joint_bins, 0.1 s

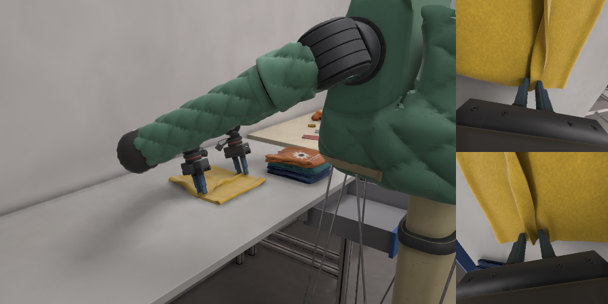R joints 71 43 -102 91 90 -78 -42, 707 -252 825, -34 0 -94, 94 0 -34, 26. L joints 59 25 -85 87 79 -89 -28, 696 12 827, -33 -1 -94, -94 -1 33, 15. Torso joints 839. Base. Camera -353 1113 1473, 61 -73 -31, -77 -64 0

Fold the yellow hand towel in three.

129 129 126 130 124 134 130 61 129 129 127 130 122 131 130 61 128 128 128 128
